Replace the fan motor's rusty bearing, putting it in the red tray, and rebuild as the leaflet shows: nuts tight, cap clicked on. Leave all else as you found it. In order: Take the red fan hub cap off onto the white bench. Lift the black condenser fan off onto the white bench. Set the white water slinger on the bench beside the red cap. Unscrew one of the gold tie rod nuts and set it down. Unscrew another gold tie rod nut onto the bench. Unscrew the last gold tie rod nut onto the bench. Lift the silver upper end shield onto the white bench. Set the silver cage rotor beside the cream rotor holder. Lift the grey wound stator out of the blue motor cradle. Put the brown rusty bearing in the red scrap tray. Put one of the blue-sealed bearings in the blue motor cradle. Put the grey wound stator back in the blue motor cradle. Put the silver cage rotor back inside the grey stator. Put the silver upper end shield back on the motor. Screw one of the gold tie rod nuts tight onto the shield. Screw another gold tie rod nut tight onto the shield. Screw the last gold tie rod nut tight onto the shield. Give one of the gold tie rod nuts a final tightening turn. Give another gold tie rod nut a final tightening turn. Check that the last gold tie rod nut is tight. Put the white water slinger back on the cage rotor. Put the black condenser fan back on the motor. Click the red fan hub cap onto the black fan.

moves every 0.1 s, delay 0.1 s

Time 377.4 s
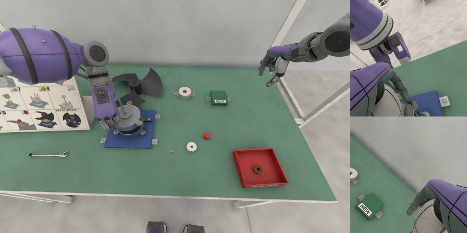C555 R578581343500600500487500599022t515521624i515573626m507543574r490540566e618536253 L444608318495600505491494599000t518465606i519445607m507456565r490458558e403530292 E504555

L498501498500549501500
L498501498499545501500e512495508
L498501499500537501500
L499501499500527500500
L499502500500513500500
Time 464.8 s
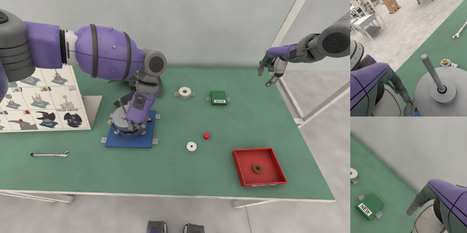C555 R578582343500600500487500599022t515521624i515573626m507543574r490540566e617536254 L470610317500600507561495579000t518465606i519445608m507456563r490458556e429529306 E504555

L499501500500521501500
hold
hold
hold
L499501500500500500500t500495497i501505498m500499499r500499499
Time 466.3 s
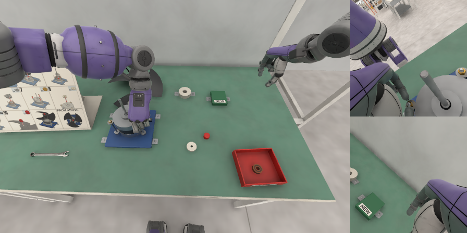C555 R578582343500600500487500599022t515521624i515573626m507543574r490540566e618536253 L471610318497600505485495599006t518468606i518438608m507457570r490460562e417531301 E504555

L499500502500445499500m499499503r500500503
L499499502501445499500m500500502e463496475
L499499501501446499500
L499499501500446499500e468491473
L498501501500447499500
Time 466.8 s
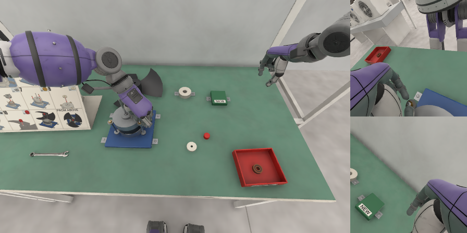C555 R578582343500600500487500599022t515521624i515573626m507543574r490540566e618536253 L470610319494600500406494532006t518468606i518438608m506457574r490460566e399529289 E504555

L498500501501453500500
L499499500501462500500e489486488
L500500499500467499500e491492490
L500500499500467499500e489505487
L500500498500467499500e487519483
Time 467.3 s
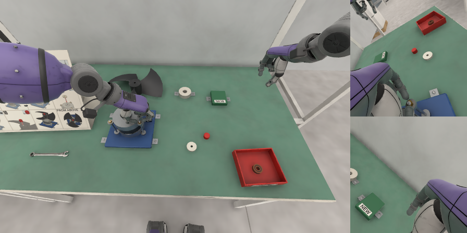C555 R578582343500600500487500599022t515521624i515573626m507543574r490540566e618536253 L469610318495600496408494462006t518468606i518438608m506457574r490460566e391526281 E504555

L499499500500466500500e489526483
L498500500500462500500e492532484
L498501501501455500500
L498500500501449500500
L499499500501446500500
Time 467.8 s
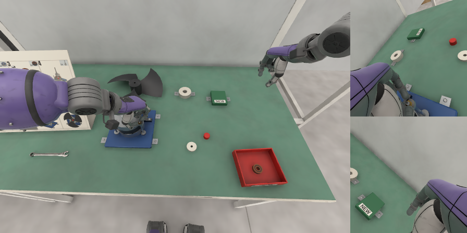C555 R578581343500600500487500599022t515521624i515573626m507543574r490540566e618536253 L469610318499600494449494414006t518468606i518438608m506457574r490460566e389539276 E504555

L500500500501449500500
L500500499501457501500
L500500499500470501500
L500501499500485501500
hold
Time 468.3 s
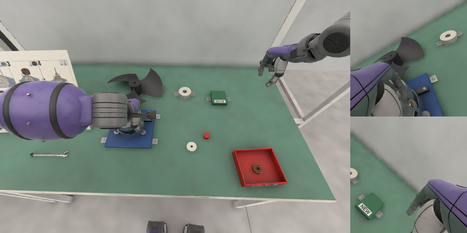C555 R578581343500600500487500599022t515521624i515573626m507543574r490540566e618536253 L469609318504600496520495402006t518468606i518438608m506457574r490460566e398548283 E504555

hold
hold
Lt500495500i500505500
hold
Li500505500
Lt500503500i501505500
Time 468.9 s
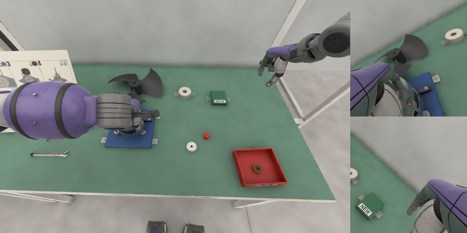C555 R578581343500600500487500599022t515521624i515573626m507543574r490540566e618536253 L469610318503600496520495402000t518465606i518442608m506457574r490460566e398548284 E504555

Lt500503500i501505500
L500500500499501500500t500499498i500503498
Lt500496499i500502498m500500499r500500499
Lt500496499i500503498m500500498r500500498
Lt501496499i501504498m500500497
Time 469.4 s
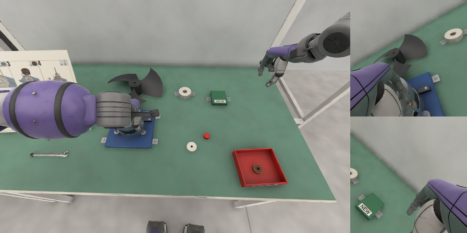C555 R578581343500600500487500599022t515521624i515573626m507543574r490540566e618536253 L469610318503600495520495402000t517465606i519445608m507457573r490460565e398548283 E504555

Lt501495498i501506497r500500498
L500500500500501500500m500500498
L500500500500502500500t500494497i501507496r500499498
L500500500500507500500t501493497i502508496m500500499e496494498
L500500500501513500500m500500499
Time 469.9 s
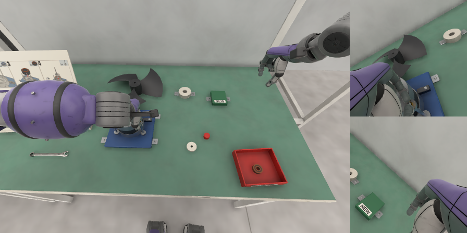C555 R578581343500600500487500599022t515521624i515573626m507543574r490540566e618536253 L469610318503600495515495401000t517465606i519445608m507456570r490459562e397547283 E504555

L501500500501518500500t501492496i502509495r500500499
L501501500500519500500
L501501500500518500500t501490495i500510494m500500499r500500499
L501501500500517500500
L500501500500514500500t502489494i502511493m500500498r500500499
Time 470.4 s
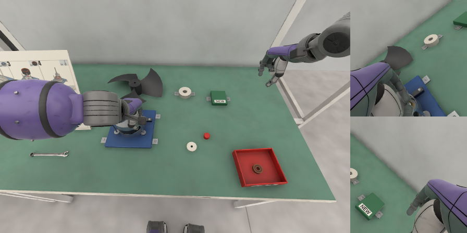C555 R578581343500600500487500599022t515521624i515573626m507543574r490540566e618536253 L469610319501600495481495402000t517465606i519445608m507456569r490459561e392543279 E504555

L500501500500513500500
L501501500500512500500t502488493i502512492
L501501499499511500500
L501500500500511500500t503487493i499513492r500499499
L499500500500511500500e497492498
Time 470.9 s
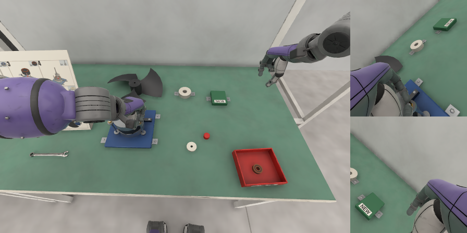C555 R578582343500600500487500599022t515521624i515573626m507543574r490540566e617536253 L469610319500600495463495407000t516465606i519445608m507456567r490458560e389541276 E504555

L499501500500511500500t503485491i503514491m500499499
L500501500500511500500
L500501500500511500500t503484490i503515490m500500499r500500499
L500501500500511500500
L500501500500511500500t503483489i503516489m500500499r500500499
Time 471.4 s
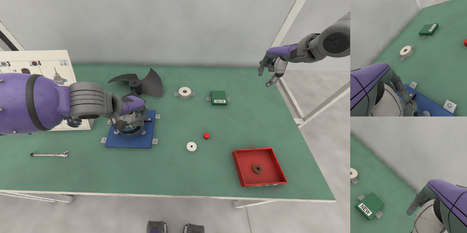C555 R578581343500600500487500599022t515521624i515573626m507543574r490540566e618536253 L469609319499600495445495417000t517465606i519445608m507456566r490458558e388538275 E504555

L500501500500511500500
L500501500500512500500t503482488i503517488m500499499r500500499
L500501500500512500500
L500501500500511500500t504481488i504518488m500500499
L500501500500511500500t504480487i504518487
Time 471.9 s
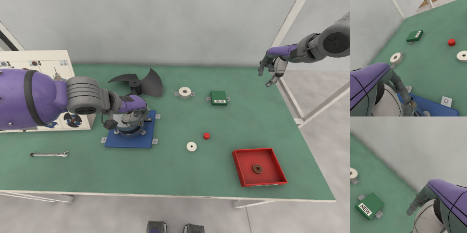C555 R578581343500600500487500599022t515521624i515573626m507543574r490540566e618536253 L469609319498600495429495430000t517465606i519445608m507455565r490458557e388536275 E504555

L500501500500511501500
L500501500500511501500t504479486i505519486m500500499r500499499
L500501500500511500500
L500501500500512500500
L500501500500512500500
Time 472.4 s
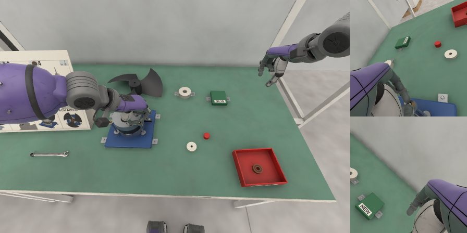C555 R578581343500600500487500599022t515521624i515573626m507543574r490540566e618536253 L470609319497600496416495446000t518465607i519445608m507455563r490457556e388534276 E504555

L500501500500511500500
L500501499499509500500
L500501499499508500500e503495504
L500501499500505500500
hold
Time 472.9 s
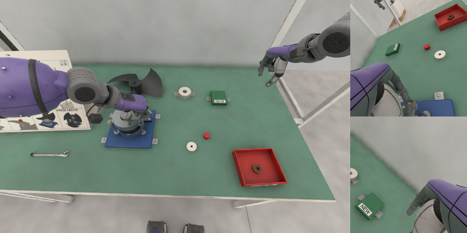C555 R578582343500600500487500599022t515521624i515573626m507543574r490540566e618536253 L470610319496600496409495459000t518465607i519445608m507455563r490457556e389533278 E504555

hold
hold
hold
hold
Lt501488494i502511494
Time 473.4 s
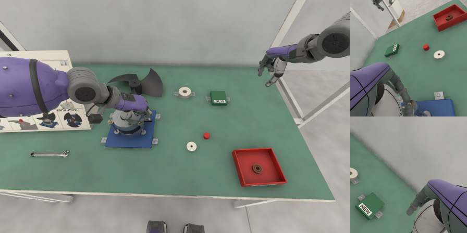C555 R578582343500600500487500599022t515521624i515573626m507543574r490540566e617536254 L470610319497600497409495459000t518465607i519445608m507455563r490457556e389533278 E504555

Lt501500500i500501500
Lt500501500i500499500
Lt500502500i500498500
Lt500503500i500497500
L500500500t500504500i499497500
Li499494500m500501504r500501503
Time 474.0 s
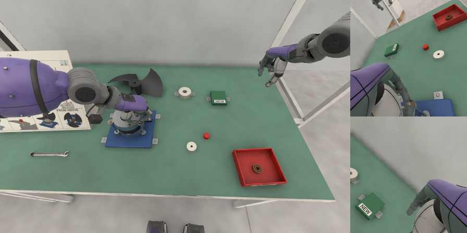C555 R578582343500600500487500599022t515521624i515573626m507543574r490540566e618536254 L470610319496600496409495459005t518468607i518442608m507455563r490457556e389533278 E504555

Lt499501500m500500506r500502506
Li500498500m500500506r500503507
Lm499500506r500501505
Lm499501505r500500503
Lm500500502r500500502
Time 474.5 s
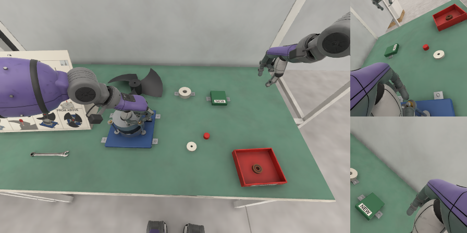C555 R578582343500600500487500599022t515521624i515573626m507543574r490540566e618536254 L470610319496600496409495459007t517469607i518437608m506456572r490460564e389533278 E504555

Lm500500502
Lm500500501
hold
L500496500
L500489500
L500477500
